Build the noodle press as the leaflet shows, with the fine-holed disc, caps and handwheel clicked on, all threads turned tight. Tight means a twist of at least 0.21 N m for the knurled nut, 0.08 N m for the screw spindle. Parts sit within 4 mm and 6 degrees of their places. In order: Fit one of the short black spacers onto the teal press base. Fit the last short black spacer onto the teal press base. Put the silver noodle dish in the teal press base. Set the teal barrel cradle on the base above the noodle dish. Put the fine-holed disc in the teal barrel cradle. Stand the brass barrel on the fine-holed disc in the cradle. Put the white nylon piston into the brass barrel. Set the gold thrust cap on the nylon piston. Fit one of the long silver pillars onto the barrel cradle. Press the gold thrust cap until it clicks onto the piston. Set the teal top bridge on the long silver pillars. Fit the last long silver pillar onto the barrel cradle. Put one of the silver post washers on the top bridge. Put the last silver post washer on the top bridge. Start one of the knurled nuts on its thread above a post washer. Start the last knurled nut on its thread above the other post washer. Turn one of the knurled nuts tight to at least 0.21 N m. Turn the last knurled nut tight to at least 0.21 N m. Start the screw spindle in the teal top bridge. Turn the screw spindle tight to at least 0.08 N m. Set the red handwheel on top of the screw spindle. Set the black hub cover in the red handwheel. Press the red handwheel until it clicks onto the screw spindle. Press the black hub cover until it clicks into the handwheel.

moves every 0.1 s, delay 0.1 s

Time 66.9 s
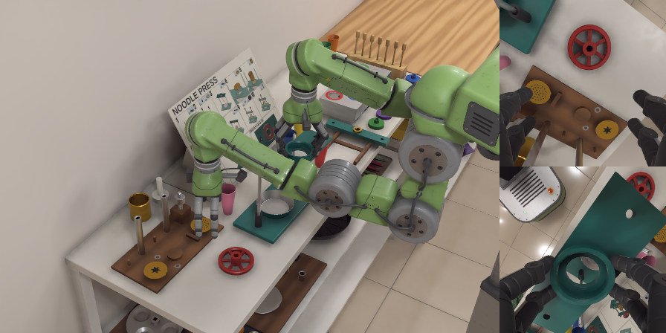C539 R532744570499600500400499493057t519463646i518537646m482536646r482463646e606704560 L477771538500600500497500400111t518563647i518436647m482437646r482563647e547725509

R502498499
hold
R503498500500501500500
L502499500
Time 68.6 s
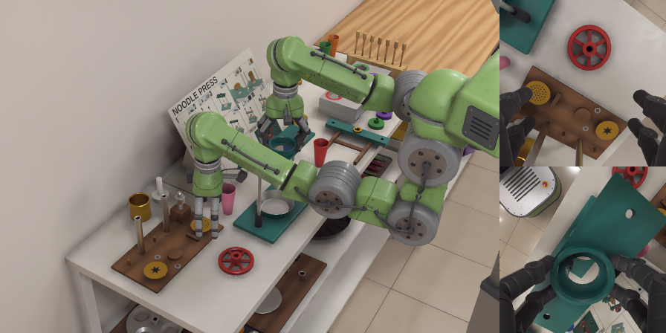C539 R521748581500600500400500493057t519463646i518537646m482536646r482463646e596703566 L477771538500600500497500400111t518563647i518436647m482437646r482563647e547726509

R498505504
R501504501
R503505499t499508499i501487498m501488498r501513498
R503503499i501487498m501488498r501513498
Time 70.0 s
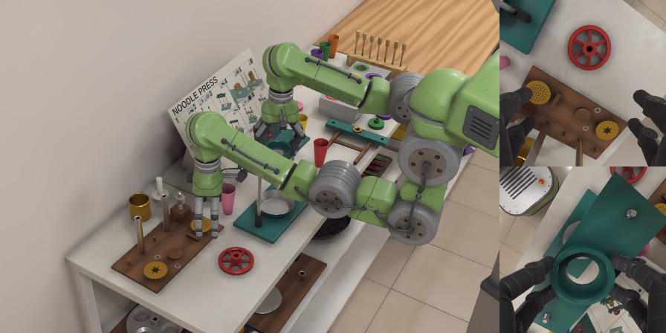C539 R519753582499600500400499493057t518463646i518537646m482536646r482463646e594706567 L477771538500600500497500400111t518563647i518436647m482437646r482563647e547726509

R502503500i501487498m501488498r501513498
Ri501487498m501488498r501513498
Ri501487498m501488498r501514498
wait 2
R502509499
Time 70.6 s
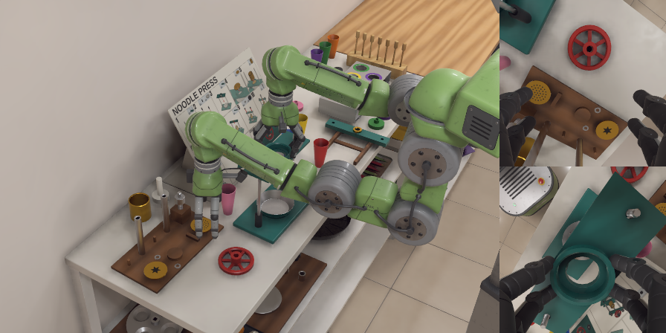C539 R519755583499600500400499493057t518463646i518537646m482536646r482463646e595707567 L477771538500600500497500400111t518563647i518436647m482437646r482563647e547726509

R502521499
R502530500
R502532500
R502533500
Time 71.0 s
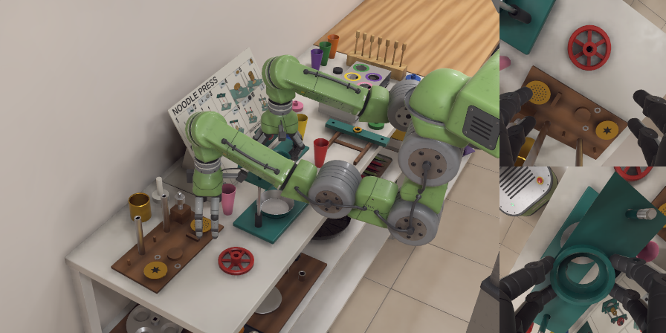C539 R519763582500600500400500493057t518463646i518537646m482536646r482463646e595712567 L477771538500600500497500400111t518563647i518436647m482437646r482563647e547726509

R502533499i501487498m501488498r501513498
R502532499
R503532499
R502528500
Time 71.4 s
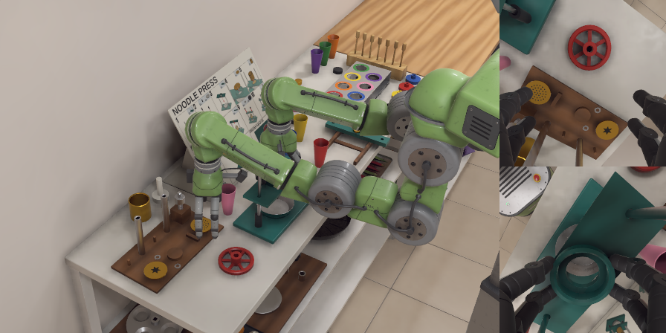C539 R519777582500600500400500493057t518463646i518537646m482536646r482463646e596719567 L477771538500600500497500400111t518563647i518436647m482437646r482563647e547726509

R502524500
R502516500
R502509499
hold
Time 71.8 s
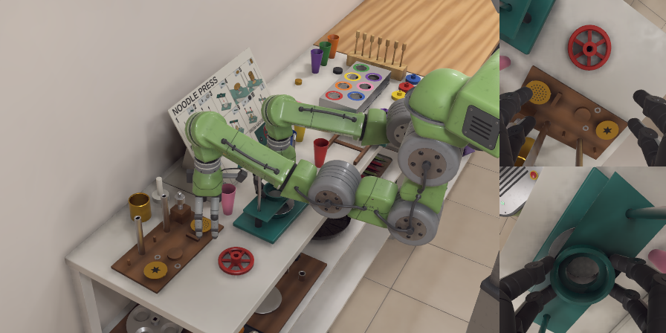C539 R520789582500600500400500493057t518463646i518537646m482536646r482463646e596723567 L477771538500600500497500400111t518563647i518436647m482437646r482563647e547726509

R502500499
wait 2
R502501500t500504499i501493499m501494499r501507499
Rt501500500i500499500m500499500r500501500
Rt500499500i500501500m500501500r500499500
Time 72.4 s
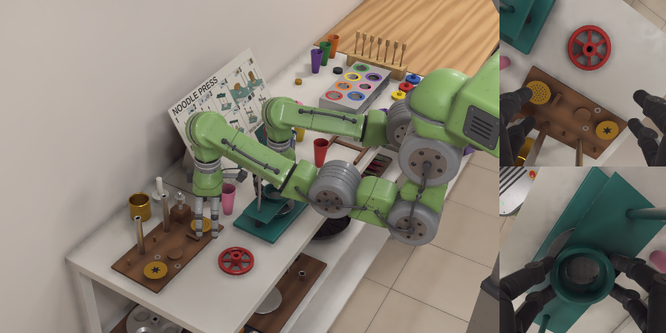C539 R519789582499600500400499493058t519462646i518537646m482537646r482462646e596723567 L477771538500600500497500400111t518563647i518436647m482437646r482563647e547726509

Rt500499500i500502500m500502500r500498500
Rt499498500i500502500m500502500r500498500
Rt500497500i500503500m500503500r500497500
Rt500493500i500508500m500507500r500492500
Ri500509500r500491501
Ri500508500r500491501
Rt500499500i500505500r500493501
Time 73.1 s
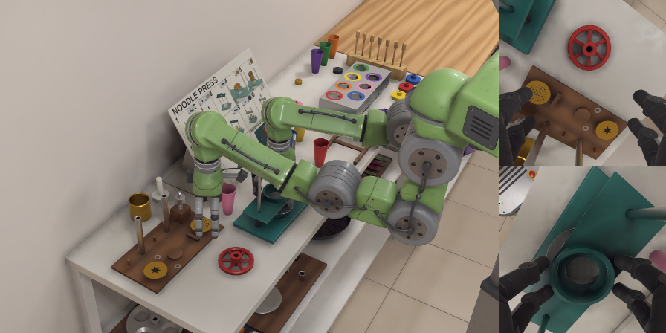C539 R519789582499600500400499493073t518455646i518544646m482544646r482456646e596723567 L477771538500600500497500400111t518563647i518436647m482437646r482563647e547726509

hold
hold
Ri500501501r500498500
Ri500500501
Ri500499501r500499500
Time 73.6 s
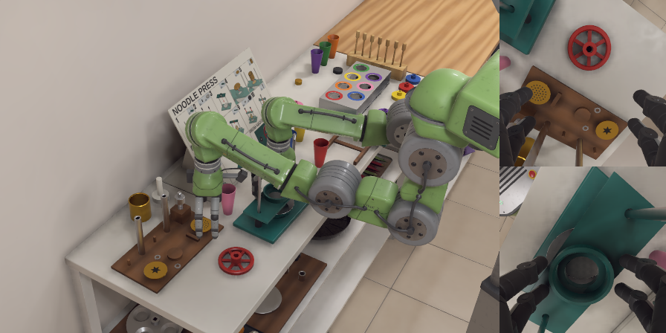C539 R519789582499600500400499493078t518454646i518549646m482545646r482452647e596723567 L477771538500600500497500400111t518563647i518436647m482437646r482563647e547726509

Ri500498500 Lr500501500
Rr500501500 Lt500503500i500497500m500497500r500504500
Ri500497500 Lt500507500i500493500m500493500r500507500
Lt500509500i500491500m500491500r500509500
Ri500497500r500501500 Lt500507500i500493500m500493500r500507500
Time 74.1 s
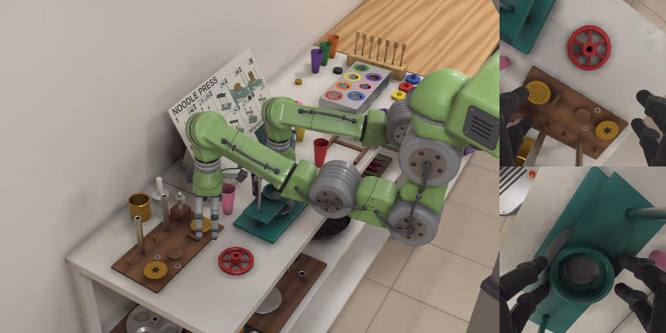C539 R519789582499600500400499493077t518454646i518547647m482545646r482452647e596723567 L477771538500600500497500400121t518569647i518431647m482432646r482568647e547726509

Rr500502500
Ri500497500
Rr500502500
Rr500503500
R502495499 L500501503t500493500i500506500m500506500r500494500
R502484499e500497501 L498504509t500488500i500511500m500512500r500489500
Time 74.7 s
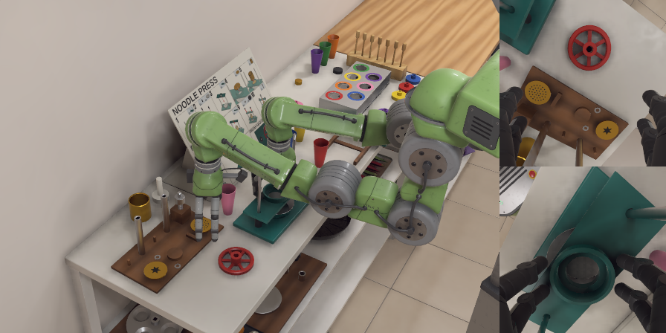C539 R519789582499600500400499493075t518454646i518545647m482545646r482453646e596723567 L477771538500600500497500400126t518574646i518426647m482426646r482574647e547726509

R506474500i500501500e503498501 L496507516t500488500i500511500m500512500r500489500
R515472501i500501500e508502500 L494509521500500500500t500491500i500511500m500511500r500490500
R529474502500499500500 L493511524t500494500i500511500m500512500r500490500
R546477504 L492513528t500496500i500511500m500512500r500490500
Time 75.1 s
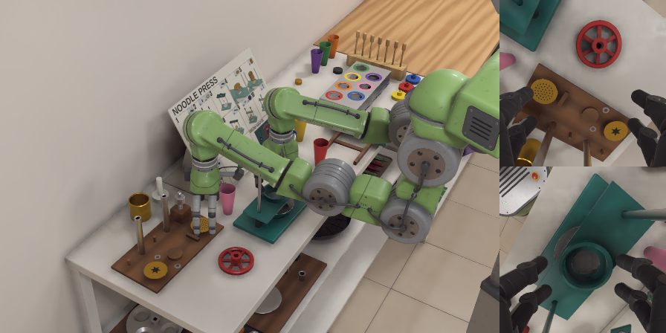C539 R522781582499600500400499493074t518454646i518545647m482545646r482455646e598724567 L475774544500600500497500400105t518560647i518439647m482440647r482561647e544726512

R559481508 L492515529t500495500i500511500m500512500r500490500
R564486514 L494518529t500494499i500511498m500512495r500490499
R560492523 L496520525t500492500i500511494m500512491r500490496
R554497533 L498520521t500492500i500512488m500512486r500489491
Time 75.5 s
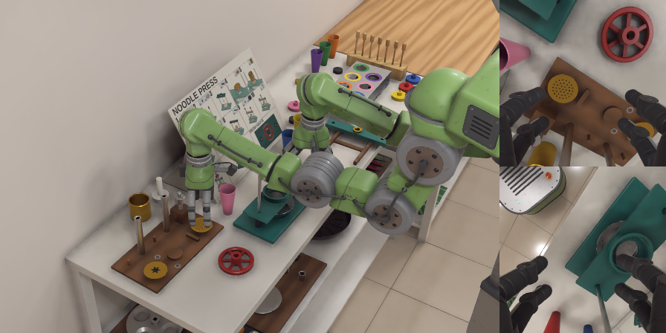C539 R543773586498600500400498492075t518454646i518545647m482545646r482455646e617731566 L471781556501600499497499400084t518553647i518453647m482455646r482549647e538727519

R545499544e527498512 L498518516t500491497i500510486m500504493r500488485e497505506
R537500552500501498500 L499516511t500491493i500504493m500503493r500495493
R531500556 L500511505t500491490i500502495r500496493
R527499556 Lt500494492i500501498
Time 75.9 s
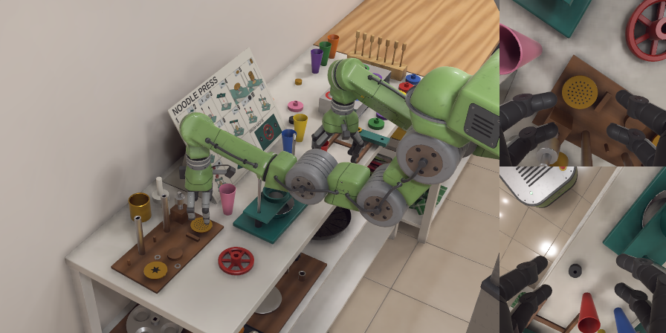C539 R562772603498600500400499493075t518454646i518545647m482545646r482455646e629731570 L470789563500600500497500400059t518541643i518467633m482466634r482534634e536729523

R521497548 L502500500
R515496536500500500500 Lt500497496
R509498521 Lt500497497i500501500m500501500r500499500
L501499499t500499501i500504499m500504499r500496499
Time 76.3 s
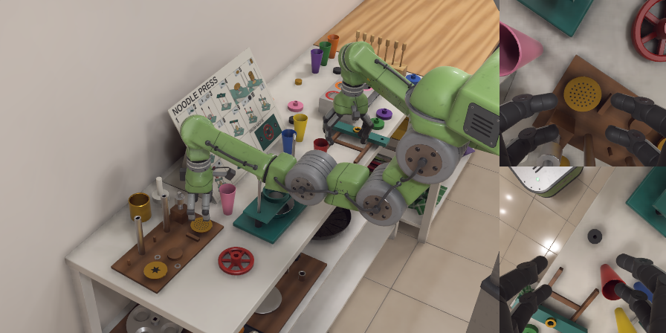C539 R570772623499600499400499493075t518454646i518545647m482545646r482455646e631730579 L470791564500600500497500400051t518535635i518468631m482467631r482532631e536730523

R502499501 Lt500501501i500499500m500500501r500501500
Lt500499498i500499500m500500501r500501500
Lm500498501
L501505500m500499500
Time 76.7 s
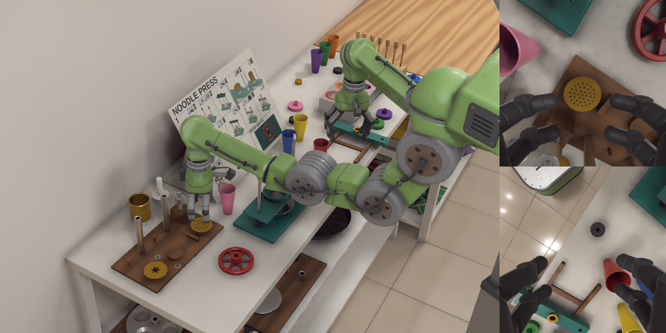C539 R571771625499600499400499493075t518454646i518545647m482545646r482455646e631730580 L470791564500600500497500400050t518534634i518468631m482468631r482532631e536730523

L501515500500502500500
L501524500500503500500
L501528499
L501525499
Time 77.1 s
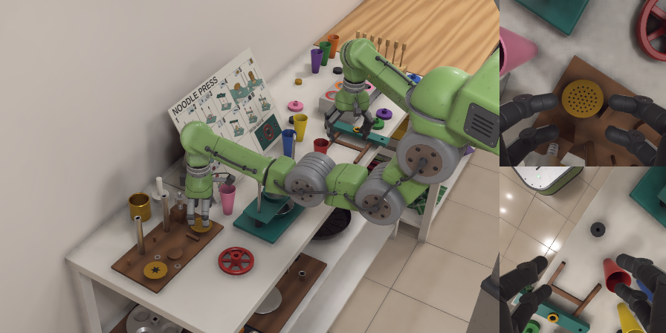C539 R571771625499600500400499493075t518454646i518545647m482545646r482455646e631730580 L470797564500600500495500400048t518532632i518468631m482468632r482532631e536732523

L501517499
L502508500
L502502500
hold
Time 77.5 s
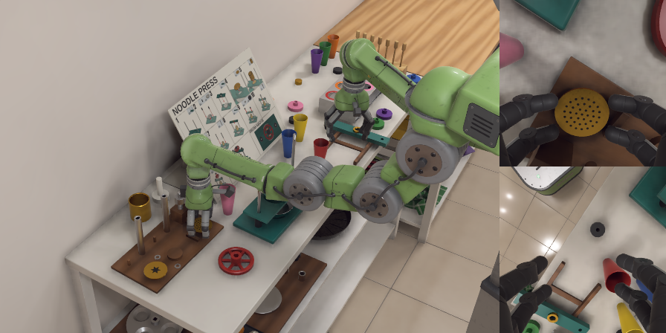C539 R571771625499600500400499493075t518454646i518545647m482545646r482455646e631730580 L469805563500600500494500400048t518532632i518468631m482468631r482532631e535734524

hold
Lt500495499i500505500m500505499r500495500
Lt500489499i500511500m500511499r500489500
Li500512499m500511499r500488499
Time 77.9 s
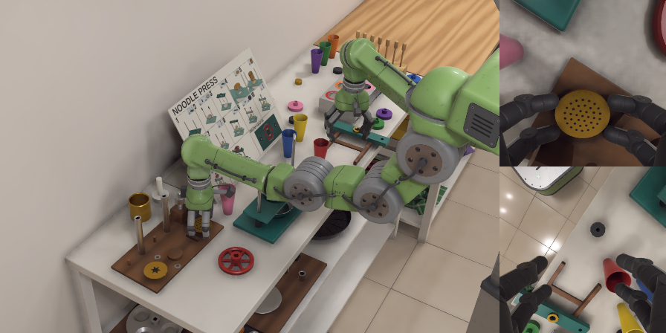C539 R571771625499600500400499493075t518454646i518545647m482545646r482455646e631730580 L470805564500600500494500400044t518530631i518470631m482470631r482530631e536734524

Lt500497499i500502499m500502499r500499499
L501500499500501500500t500495496i500506496m500506496r500495496
Lt500494496i500508495m500508495r500493495
Lr500494497
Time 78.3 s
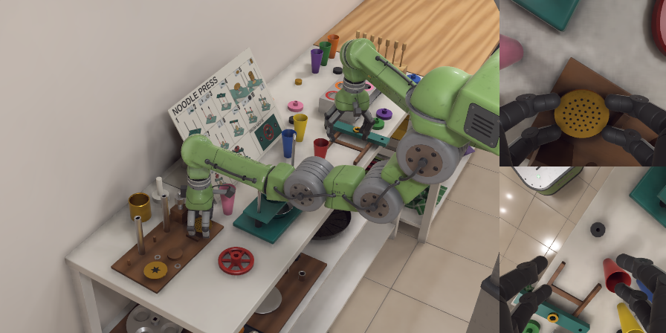C539 R571771625499600500400499493075t518454646i518545647m482545646r482455646e630730580 L470805563500600500493500400043t519529631i518470631m482470631r482528631e536734524

L502499500m500508497
Li500508497
hold
Rt500506500i500495500m500494500r500506500 L501497500
Rt500511500i500489500m500488500r500511500 L501493500
Rt500512500i500488500m500488500r500512500 L501484500
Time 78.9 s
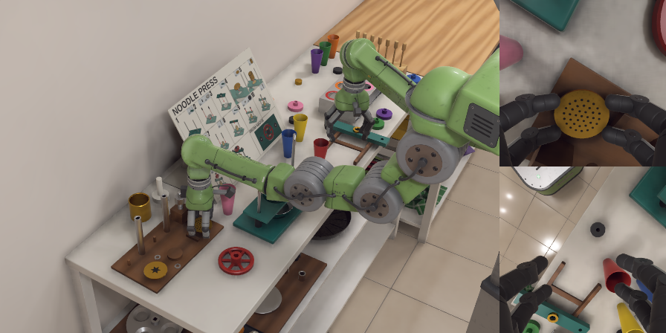C539 R571771625499600500400499493073t518455646i518544647m482544646r482456646e631730580 L470805564500600500493500400043t519529631i518470631m482470631r482528631e536734524

Rt500512500i500488500m500488500r500512500 L502474499
Rt500504499i500495499m500495499r500506499 L502461501500499500500
Rt500513497i500481495m500481495r500519495 L502448506500497500500
Rt500502500i500497500m500497500r500503500 L503441513500495501500
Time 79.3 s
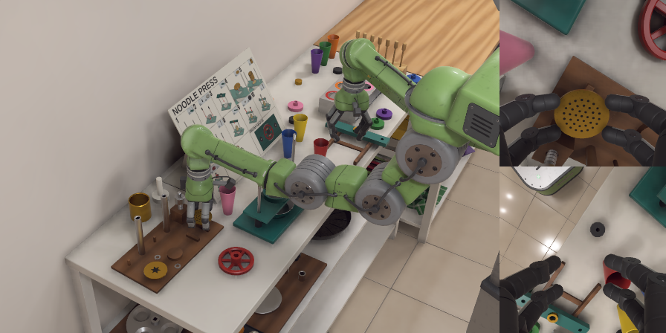C539 R571771625500600500400499493045t518470646i518531647m482531646r482470646e631730580 L470795564500600500494500400043t519529631i518470631m482470631r482528631e536732523

Rt500509499i500487498m500488498r500512498 L505440520500493501500
Rt500497502i500506503m500506503r500494503 L509444529500492500500
Ri500505501 L514449537499492500500
Rm500507502 L519459544499493500500
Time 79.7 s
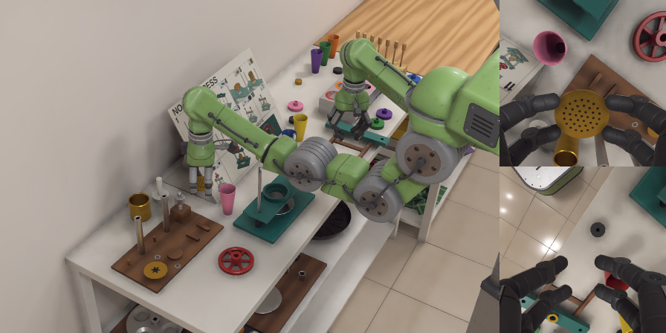C539 R571771625500600500400499493028t518477645i518521645m482521645r482479645e630730580 L471772572499600501503501400043t519529631i518470631m482470631r482528631e535722528

Rt500498500i500503500 L523468549500495500500
L529478552500496499500
L533485552501497500500
L537494546501498500500
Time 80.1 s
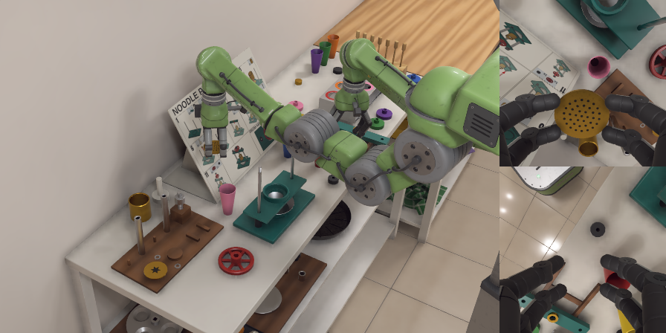C539 R571771625500600500400499493039t518472647i518527646m482528647r482473647e631730580 L480758592499600500511500401043t519529631i518470631m482470631r482528631e536711540

L540500537
L540506522
L539511505
L537517487500501499500
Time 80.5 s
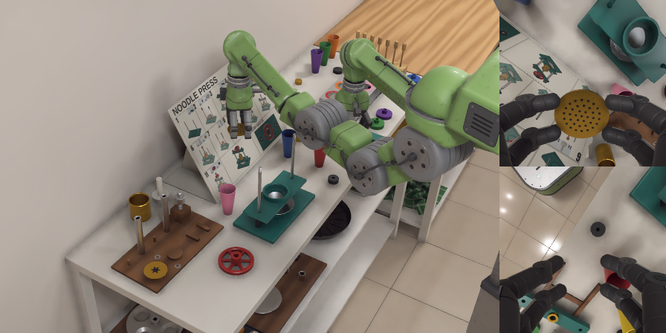C539 R571771625499600500400499493039t518472646i518527646m482528647r482473647e631730580 L496758608499600500513500401043t519529631i518470631m482470631r482528631e543712548

L537522471500501499500
L536526460500501499500
L533529453500501499500
L526531455
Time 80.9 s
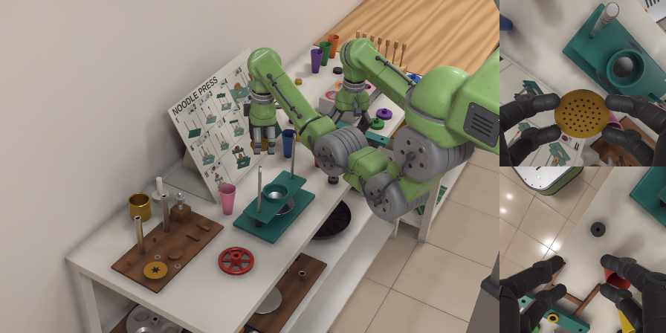C539 R571771625499600499400499493039t518472646i518527646m482528647r482473647e631730580 L511767598499600501512501401043t519529631i518470631m482470631r482528631e555726537

L519533463499501499500
L512530475
L506523488
L502513496
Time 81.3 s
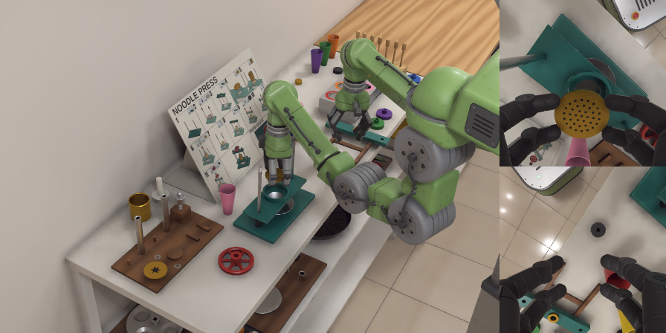C539 R571771625499600500400499493039t518472646i518527646m482528647r482473647e630730580 L520780583500600501511501401043t519529631i518470631m482470631r482528631e564739523

hold
hold
L501499499
hold
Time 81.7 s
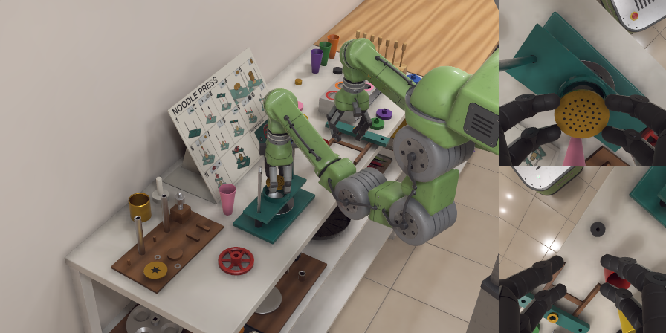C539 R571771625499600499400499493039t518472646i518527646m482528647r482473647e630730580 L520783582500600500511500401043t519529631i518470631m482470631r482528631e565741522

hold
L500499499
R500500499
L500499499
hold
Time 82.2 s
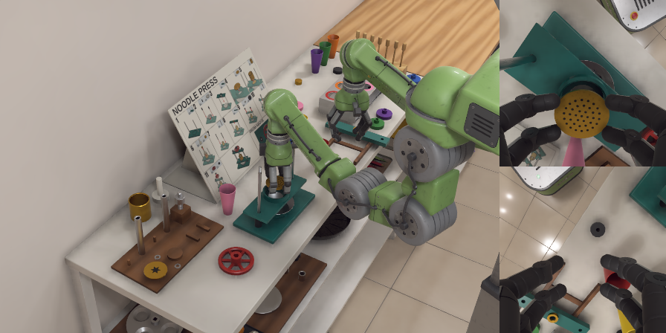C539 R571771625499600499400499493039t518472646i518527646m482528647r482473647e630730580 L520783582500600500511500401043t519529631i518470631m482470631r482528631e565741523

hold
L501507499
L501514499
L501513499
L500507499501500501500
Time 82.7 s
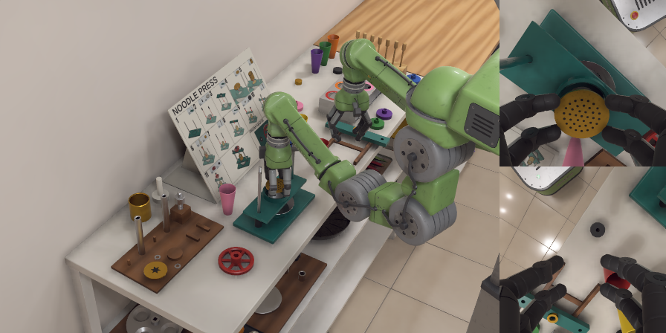C539 R571771625499600500400499493039t518472646i518527646m482528647r482473647e630730580 L520787582500600500511500401043t519529631i518470631m482470631r482528631e565742522

L500505499
L501504499
L502502500
L501500500
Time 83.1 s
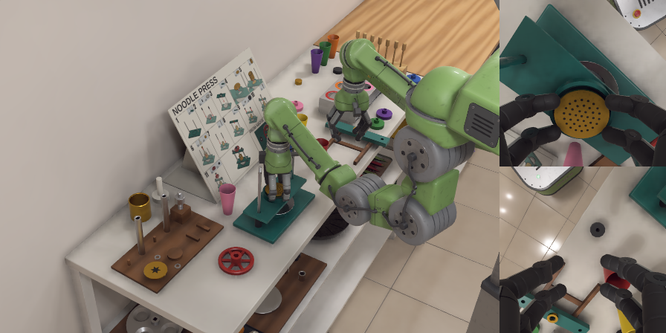C539 R571771625499600500400499493039t518472646i518527646m482528647r482473647e630730580 L519790582500600501511501401043t519529631i518470631m482470631r482528631e565744522

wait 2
Lt500496498i500506498m500506498r500496499
Lt500498500i500502500m500502500r500498500
Lt500501500i500499500m500499500r500501500
Lt500502500i500498500m500498500
